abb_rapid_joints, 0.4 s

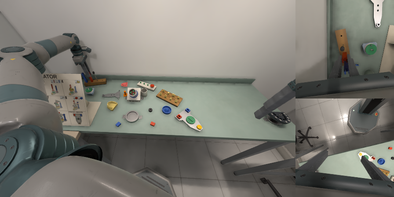R joints 149 51 -129 124 -56 81 -121, 440 -280 299, 0 0 -100, 0 100 0, 128. L joints 102 70 -109 51 -82 86 -75, 553 777 100, 0 0 -100, -82 -57 0, 20. Torso joints 658. Base. Head 25 47. Camera 126 36 563, 62 29 -73, 43 -90 0
T_ROB_R: MoveAbsJ [148.9,50.5,-129.0,124.4,-55.9,81.2,-121.4], vmax, fine, tool0;
T_ROB_R: g_MoveTo 128.0;
T_ROB_L: MoveAbsJ [101.5,70.0,-108.7,50.9,-81.8,86.2,-75.1], vmax, fine, tool0;
T_ROB_L: g_MoveTo 19.5;
Set_torso [657.9];
Set_base [0.0,0.0,0.0];
Set_head [25.3,46.8];

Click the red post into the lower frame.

T_ROB_L: MoveAbsJ [102.8,69.8,-108.4,50.5,-82.4,87.8,-75.4], vmax, fine, tool0;
T_ROB_L: g_MoveTo 0.0;
Set_base [0.0,-0.2,0.0];
